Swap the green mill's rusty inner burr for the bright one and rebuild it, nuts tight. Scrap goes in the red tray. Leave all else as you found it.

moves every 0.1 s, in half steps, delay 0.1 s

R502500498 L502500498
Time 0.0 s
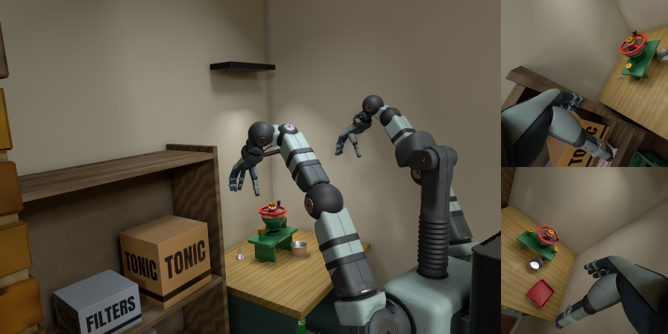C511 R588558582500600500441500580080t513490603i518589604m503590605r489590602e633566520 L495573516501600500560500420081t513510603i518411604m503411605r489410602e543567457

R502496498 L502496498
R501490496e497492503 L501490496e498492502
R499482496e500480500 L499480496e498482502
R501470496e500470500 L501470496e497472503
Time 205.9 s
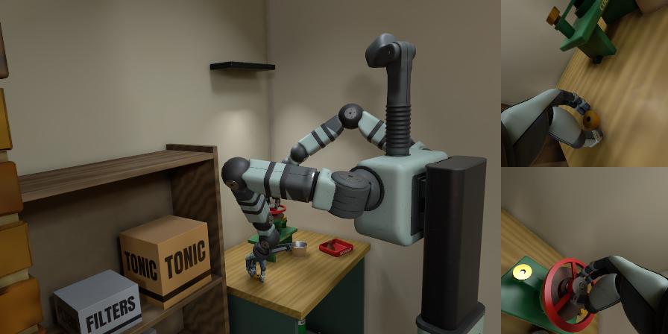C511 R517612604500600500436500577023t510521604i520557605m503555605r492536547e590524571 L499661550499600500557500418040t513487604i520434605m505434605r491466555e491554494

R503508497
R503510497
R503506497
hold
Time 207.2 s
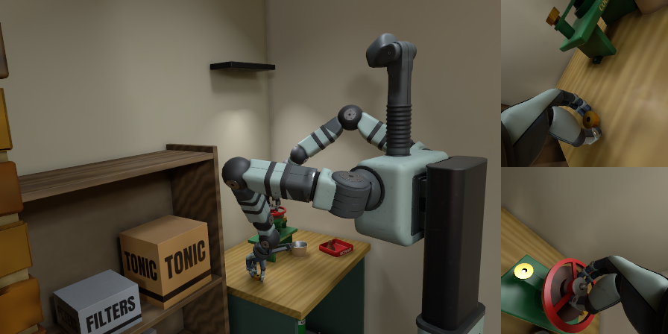C511 R517614604500600500436500577027t510518604i520558605m503557606r492536547e589525571 L499661550499600500556500417031t513482604i520440605m505439605r491466555e491554495

R502496500t500496500i500505500m499505500 Lt500496500i500505500m500504500
R504490499t502492500i500510500m500509500r500499504 Lt500496500i500501500m500504500
R504480499t503489500i500514500m501510500r500498505 Lt500501500m500504500
R507470503500498500500t502494500i500508500m502507500r500498506 Lm500504500
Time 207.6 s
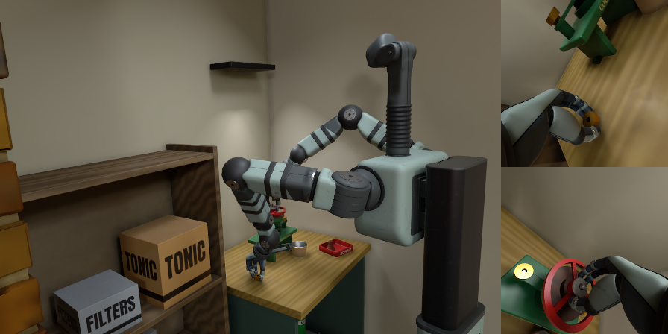C511 R517613604500600500436500577035t510515604i520563605m503562606r492535547e589524571 L499661550499600500556500417024t513480605i520443606m505443605r491466555e491554495

R519458512500494500500t501498500i500502500r500499505 L502488500t500494499i500504499m500501499
R536450525500490500500i500498500 L504472501t501484496i499508498m500504498r500500498
R558454541500486502500r500500502 L506450509500496500500
R575466551500484500500 L510430516500492500500t501484496i499508498m500506498r500500498
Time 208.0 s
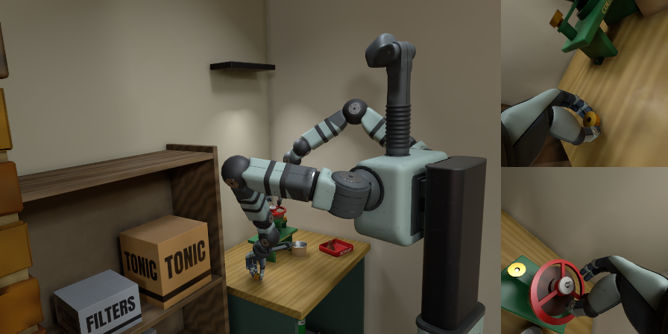C511 R520605607500600500433500574047t512509604i520570605m505568606r492533554e595519572 L499659550500600500556500417022t513479605i520444605m505445605r491466555e491552494

R582476558500484500500i500499500r500500501 L513416532500488500500t501483495i499510497m500507497r500500498
R582484558500484500500 L516410546500484500500t502481494i499511497m500508497r500500498
R579488554500484500500 L518408555500484502500t502479493i498512496m500509496r500500498
R572490550500486500500e568500538 L521412559500484502500t502478492m500510496r500500498e546448541
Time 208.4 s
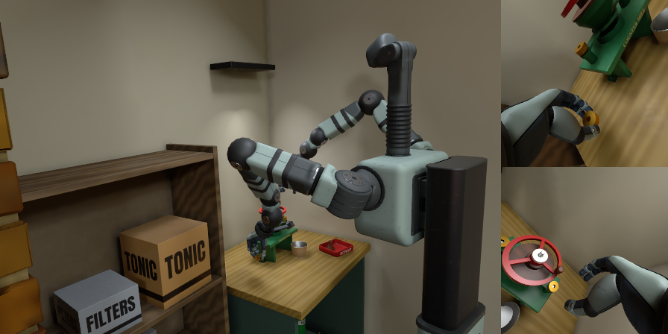C511 R537599618500600500424500565047t512509604i520569605m505568606r492533555e612512580 L501642557500600500563500423020t513477604i520444605m505445605r491466552e496539498

R555494537500490500500 L522414563500484500500r500500498
R533498521500494500500 L524418564500484500500r500499498
R514498509 L523420569500484502500
R504498501 L524424571500484500500r500499498
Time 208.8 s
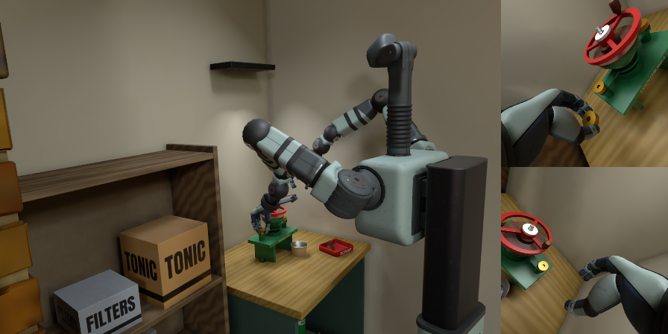C511 R549598627500600500419500559046t512509604i520569605m505568606r492533555e623512586 L506623571500600500572500431020t513477604i520444605m505445605r491466550e507528506

R502498498500500500500 L524428573500486500500
L525430576500486502500
L528438582500484502500t502479493r500499499
L530450581502484502500
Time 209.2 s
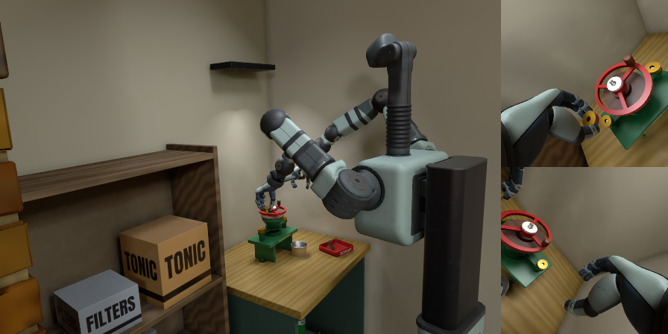C511 R549598627500600500419500559046t512509604i520569605m505568606r492533555e624512586 L512607588500600500580500440020t513477604i520444605m505445605r491465548e521523516

L525486568502488500500
L517518550500490500500
L506524525
L501514506
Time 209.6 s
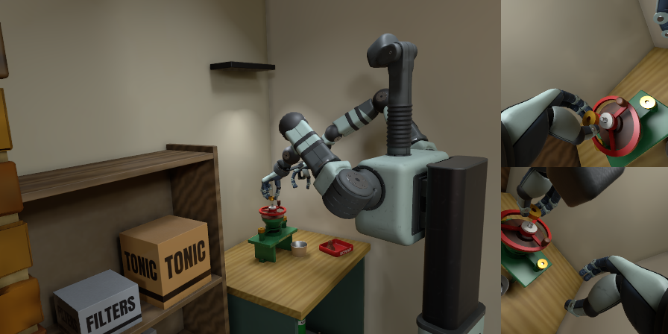C511 R550598628500600500419500559046t512509604i520569605m505568606r492533555e624512586 L517604603500600499585500448020t513477604i520444605m505445605r491464547e534528528

L499504496
L499500494502500500500
hold
hold
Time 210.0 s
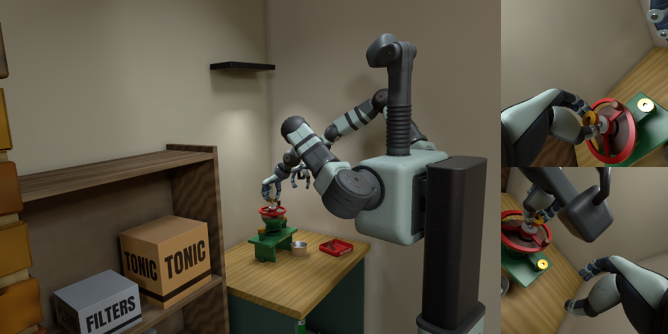C511 R549598627500600500419500559046t512509604i520569605m505568606r492533555e624512586 L517606604500600500586500448020t513477604i520444605m505445605r491464547e535530530

hold
hold
R499498494 L499498494
R496498493 L498498492
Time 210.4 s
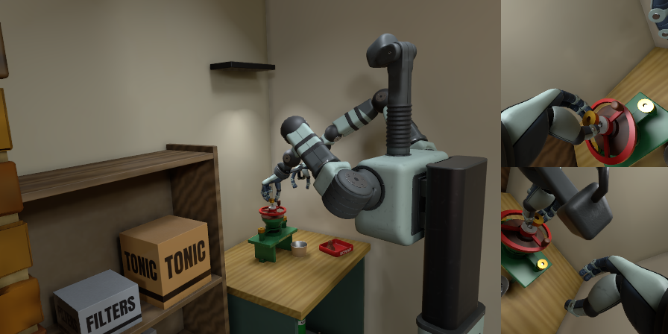C511 R549598627500600500419500559046t512509604i520569605m505568606r492533555e624512586 L517606604500600500586500448020t513477604i520444605m505445605r491464547e535530530

hold
hold
hold
L502502498
L502506498
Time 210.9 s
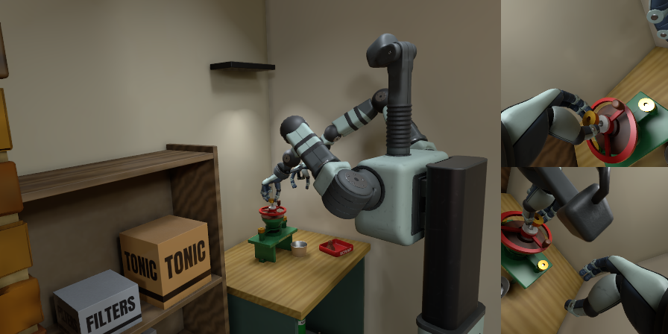C511 R549598627500600500419500559046t512509604i520569605m505568606r492533555e624512586 L517606604500600500586500448020t513477604i520444605m505445605r491464547e534530529

L501510496
L501512496
L499512496
L499510496500504500500
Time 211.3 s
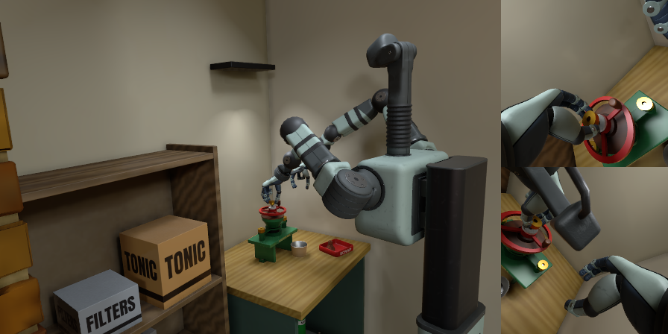C511 R549598627500600500419500559046t512509604i520569605m505568606r492533555e624512586 L517608604500600500586500448020t513477604i520444605m505445605r491464547e534531530

L501506496500528500500
L502502498500556500500e445488465
L501502496498572498500t503478492
L502502498498578498500
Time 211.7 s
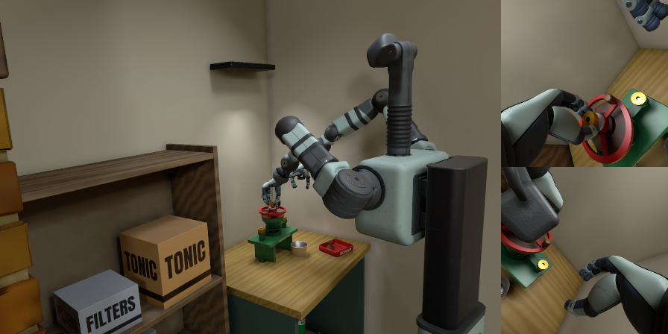C511 R549598627500600500419500559046t512509604i520569605m505568606r492533555e624512586 L517610604499600500573501431020t513477604i520445605m505445605r491464547e528529526

L502504498500576498500
L503502497500568498500
L503502497500542500500
hold
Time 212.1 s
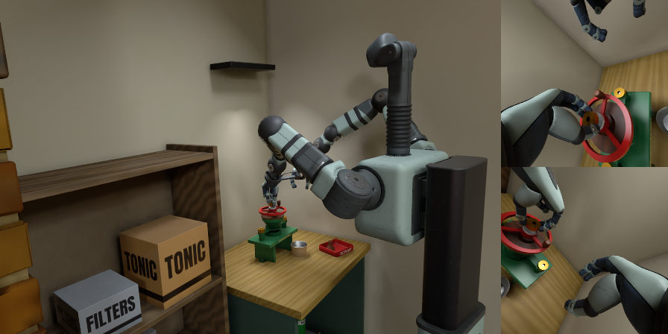C511 R549598627500600500419500559046t512509604i520569605m505568606r492533555e624512586 L517609604500600500526500403020t514477604i520445605m505445605r491464547e516528517

hold
hold
L495502505t501489497i499506498m500505498
L486500511498500498500t501500500i500500501m500501500
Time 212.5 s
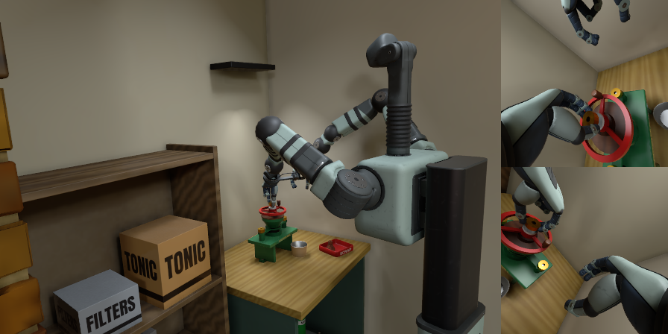C511 R549598627500600500419500559046t512509604i520569605m505568606r492533555e624512586 L517609604499600501519501402020t514477604i520445605m505445605r491464547e515528516

L480500519494500499500t500499500i500499500m500498500
L475502526492496500500t499498499i500498500
L478502531491488498500t498495499i500497500m500497501
L489502533491482498500m500497500
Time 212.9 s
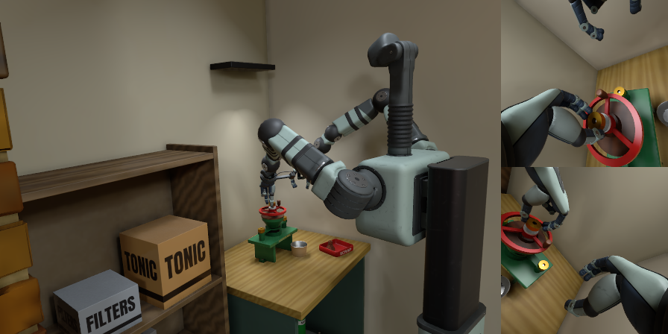C511 R549598626500600500419499559046t512509604i520569605m505568606r492533555e623512586 L514609606500600497519497402031t514488605i520445605m505445604r491464547e517531519

L503500532489478498500t503495499i500495500m500495500
L513500524491478498500t504500499i500491500m500491500r500501504
L521498514495476497500t504507500i500489500m500489501r500502505
L523500503498476498500t504512500i500490500m500490500r500502506
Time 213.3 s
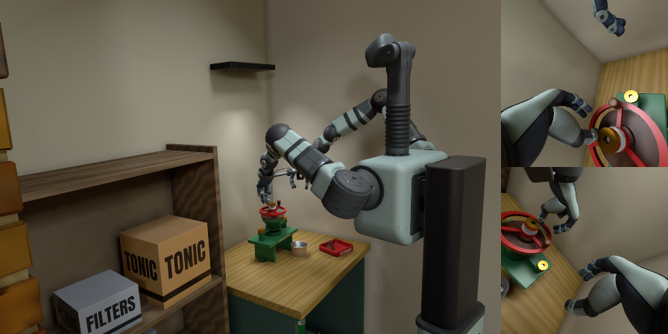C511 R548598627500600500419500559046t512509604i520569605m505568606r492533555e624512586 L512610613503599490532489406030t511482604i520439605m505440605r491464548e524535527

L521500491500476500500t505514501m500494500r500501504
L514500481500476500500t504515501m500497500r500501503
L506500470500476500500t502515500
L495500466500478500500t498513499
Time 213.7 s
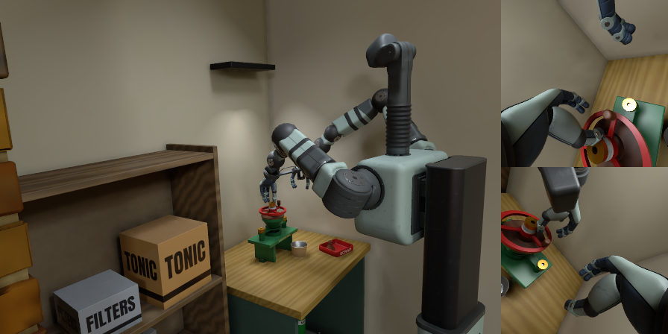C511 R549598627500600500419500559046t512509604i520569605m505568606r492533555e624512586 L516610613506599489547488413045t517487604i520430605m505430605r491466554e528535529

L483498471t497507499r500500501
L479500478t496503500
L477500489500498500500t496499500
L477498499t497497501
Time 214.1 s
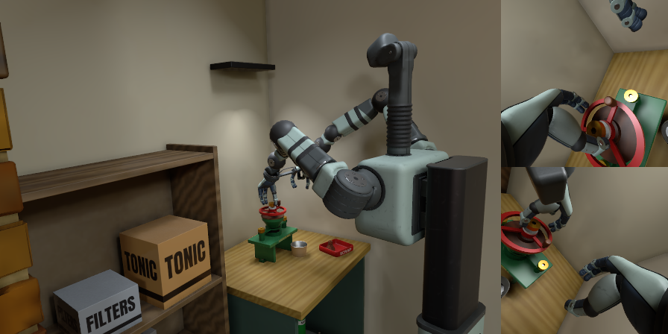C511 R549598627500600500419500559046t512509604i520569605m505568606r492533555e624512586 L514611608507599490555488418058t515500604i520429605m505430605r491466555e525533526

L482498510t498494500
L488498519t499492501
L497498523t501490501
L507498523t504489501
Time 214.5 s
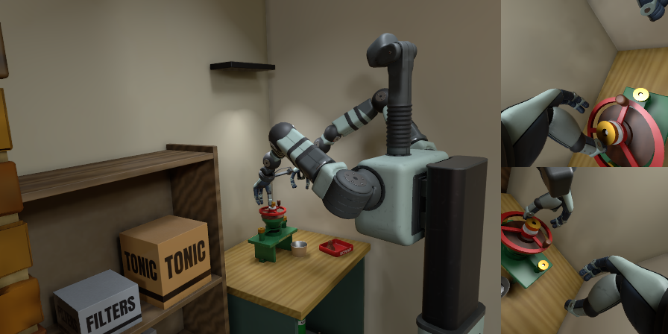C511 R549598627500600500419500559046t512509604i520569605m505568606r492533555e624512586 L509611609507599490556488418058t509500604i520429605m505430605r491466555e526535528

L521500520t506490500
L531500512t508492500
L537500500t511495500
L536502488t511501501
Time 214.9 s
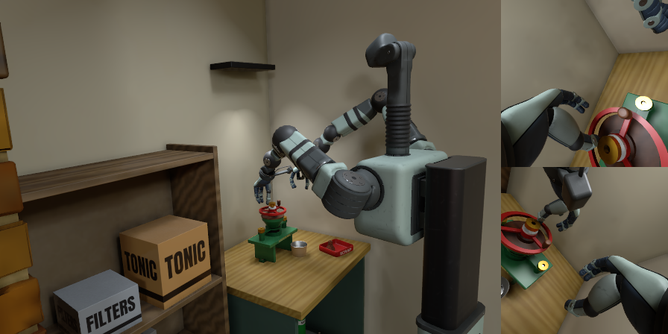C511 R548598627500600500419500559046t512509604i520569605m505568606r492533555e623512586 L511610613507599490556488418044t506486603i520429605m505430605r491466555e529537531

L525502476t509507501
L510502469t505510501
L493502469t501512501e476498485
L482502473t497511501
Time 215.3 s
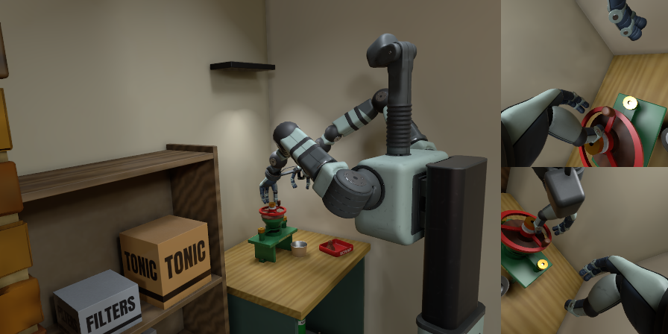C511 R549598627500600500419500559046t512509604i520569605m505568606r492533555e624512586 L516610611507599490556488418042t520484604i520429605m505430605r491466555e528534529

L475500481t494510500
L472498492t493506500
L472500504t491500500
L477498515t490495501
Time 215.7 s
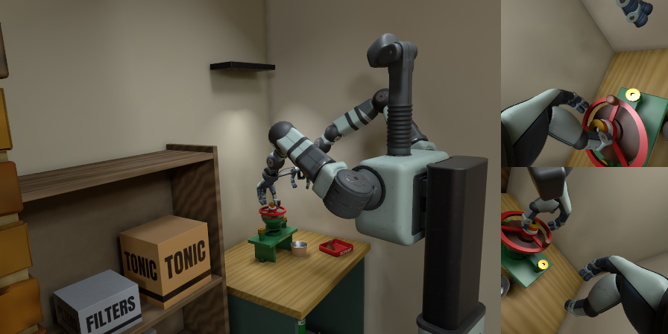C511 R549598627500600500419500559046t512509604i520569605m505568606r492533555e624512586 L513611608507599490556487418059t522501604i520429605m505430605r491466555e525534526

L485496524t489490500
L496498529t492485500
L514500526t499484500
L528500516t504487500
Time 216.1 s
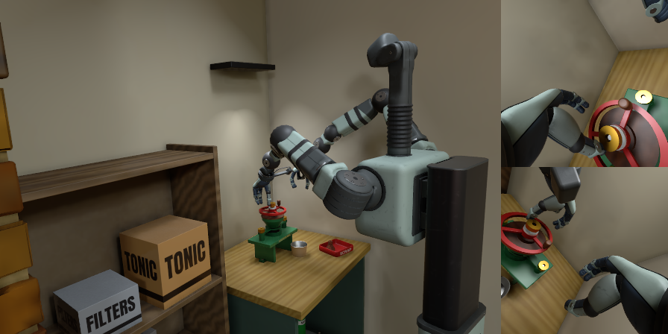C511 R548598626500600500419500559046t512509604i520569605m505568606r492533555e623512586 L509611611507599490556488418057t505499603i520429605m505430605r491466555e527537529

L535498501t507491501
L536498488t509497501
L526500478t509503502
L514502470t508510502
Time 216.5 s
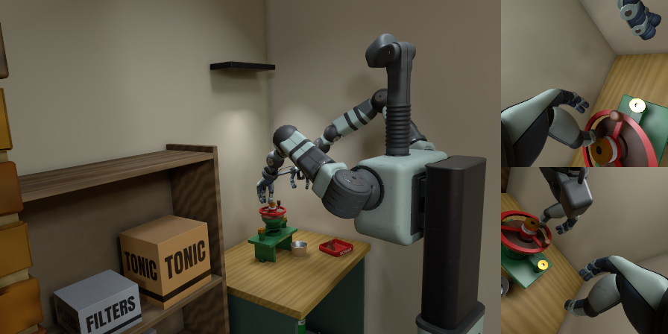C511 R549598627500600500419500559046t512509604i520569605m505568606r492533555e624512586 L514610613507599490556488418037t507479603i520429605m505430605r491466555e529536530

L501504465t505515502
L490504463t500519501
L477504470t494520501
L470502484t492515500
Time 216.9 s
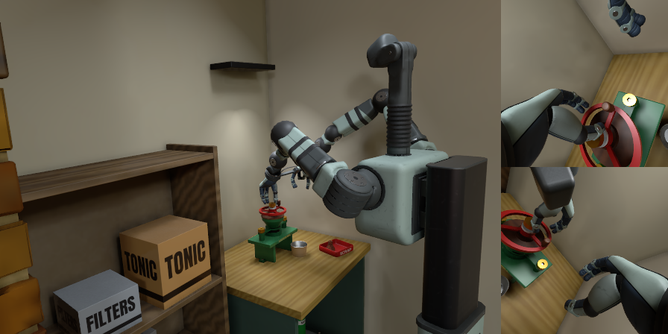C511 R549598627500600500419500559046t512509604i520569605m505568606r492533555e624512586 L516610609507599490556488418043t523485604i520429605m505430605r491466555e526533527

L468500503t491508499
L474498522t490500499
L485498534t492496500
L494496538t496492500
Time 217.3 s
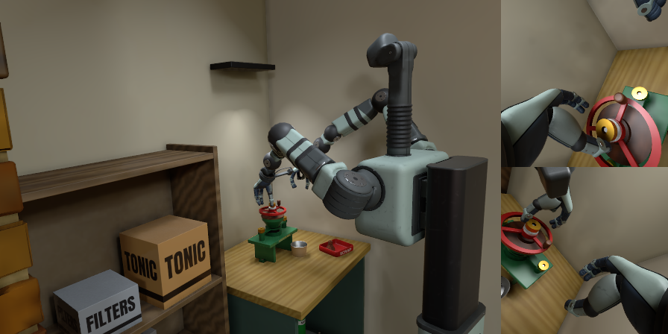C511 R548598626500600500419500559046t512509604i520569605m505568606r492533555e623512586 L509611609507599490556487418062t513504604i520429605m505430605r491466555e525535527

L510498528t501491501
L523498513t503492501
L529498494t505494501
L532498477t505497500
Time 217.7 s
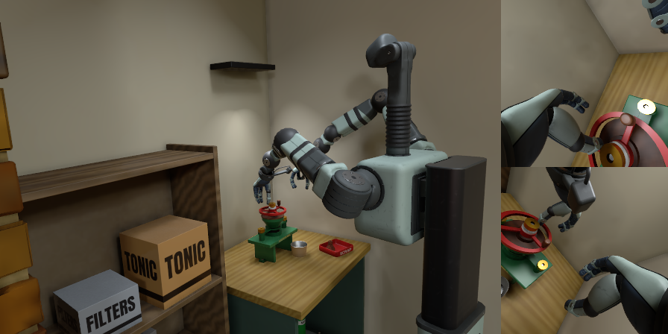C511 R549598627500600500419500559046t512509604i520569605m505568606r492533555e624512586 L510611615507599490556487418051t508493604i520429605m505430605r491466555e530539532

L527500465t505501500
L522502460t504508500
L511504459t502515501
L499504459t499522502
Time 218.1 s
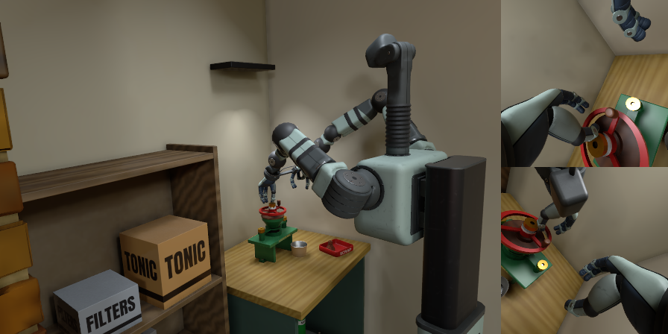C511 R549598627500600500419500559046t512509604i520569605m505568606r492533555e624512586 L515610612507599491556489418033t515475602i520429605m505430605r491466555e528534529

L486504466t496529503
L478504474t491535503
L473504488t488540502
L469506499t486542499
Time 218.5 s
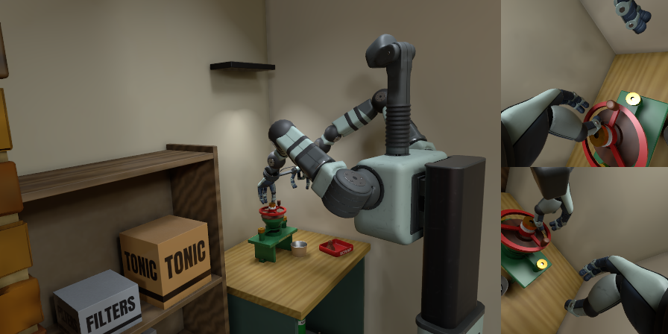C511 R549599628500600500419500559046t512509604i520569605m505568606r492533555e624512586 L514610609507599491556489418031t526473601i520429605m505430605r491466555e525532526

L474508510t482540496
L481506514t477536494
L494504511t476528494
L509500504t473518494
